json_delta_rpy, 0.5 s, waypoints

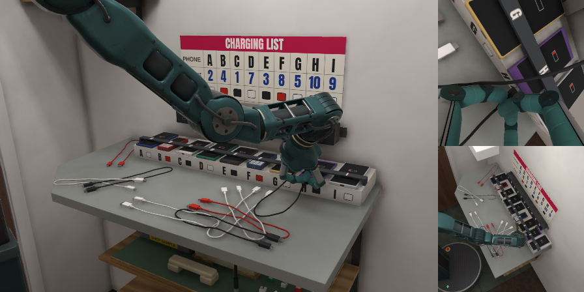R 638 -11 53, 50 18 -85, 69 -67 26, 9, tips 0 -14 138, -8 -4 126, -13 8 138. Base. Camera -127 -645 491, 57 76 -33, 79 -61 -3

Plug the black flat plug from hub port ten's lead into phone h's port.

{"arm": {"position": {"x": -11.1, "y": -4.0, "z": 0.1}, "rotation": {"roll": 0.0, "pitch": 0.0, "yaw": -0.1}, "grip": 0.00, "thumb": {"thumb_x": 0.0, "thumb_y": 9.0, "thumb_z": -4.7}, "index": {"index_x": 5.6, "index_y": 3.1, "index_z": 6.6}, "middle": {"middle_x": 10.2, "middle_y": -5.9, "middle_z": -6.0}}}
